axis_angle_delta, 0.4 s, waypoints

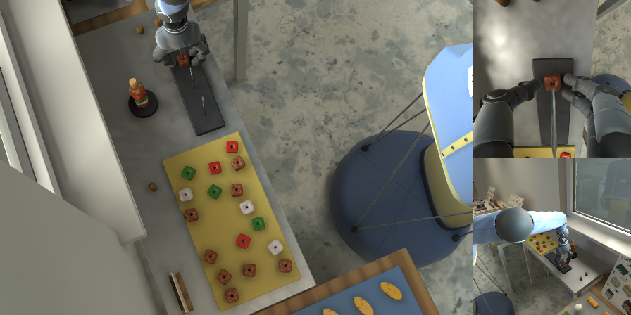R 761 -349 47, 1 -1 -100, -99 -13 0, 40, tips 0 -32 177, 15 31 178, -15 30 178. Base. Camera 717 325 1342, -4 -28 -96, -99 15 0

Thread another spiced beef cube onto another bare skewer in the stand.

position: 0.1 1.1 11.9; gripper: 4.0; thumb: 0.0 0.0 0.0; index: 0.0 0.1 0.0; middle: 0.0 0.0 0.0
base: 0.0 0.0 0.0
